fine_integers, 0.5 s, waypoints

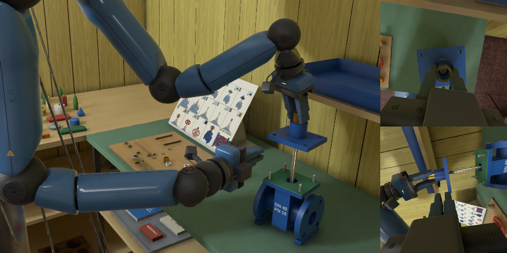R 522 -15 1071, 68 73 0, 0 0 -100, 7. L 643 116 1121, 29 18 -94, 53 -85 0, 29. Base. Camera 373 -938 1497, 0 93 -37, 100 1 2
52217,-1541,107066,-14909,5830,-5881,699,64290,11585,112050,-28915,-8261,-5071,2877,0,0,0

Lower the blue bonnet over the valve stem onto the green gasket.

52082,-1597,107127,-14894,5820,-5893,850,64077,11476,105196,-28791,-8340,-5129,1882,1,-1,-1
